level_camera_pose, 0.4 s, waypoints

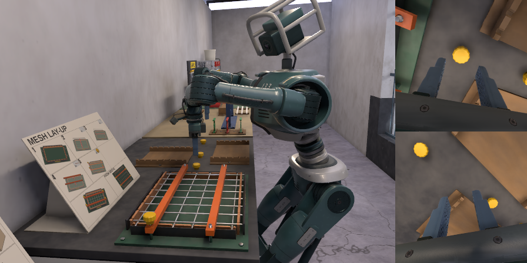R 17 272 1532, 0 100 0, 73 0 -69, 34. L -25 362 1247, -1 100 0, -2 0 100, 46. Base. Camera 436, -1 22 98, 100 5 0
R504568633500600500573500431034 L494590562499600500498500600046 B500500500

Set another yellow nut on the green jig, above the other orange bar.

L494606562499600500498500600045
